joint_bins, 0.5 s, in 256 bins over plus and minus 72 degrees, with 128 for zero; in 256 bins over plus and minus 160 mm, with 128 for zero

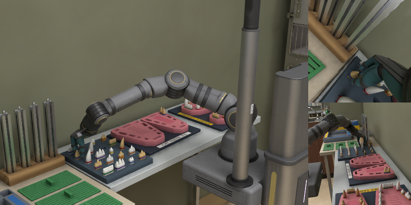R joints -22 65 60 67 -93 71 89, 473 426 838, 1 0 -100, 100 0 1, 12, tips 12 25 106, 17 49 106, 3 50 106. Torso joints 469. Base. Camera -822 1307 1605, 67 -66 -34, -70 -71 0

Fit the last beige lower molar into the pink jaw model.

134 122 135 131 130 131 120 0 129 134 127 128 127 126 128 126 127 129 128 128 128
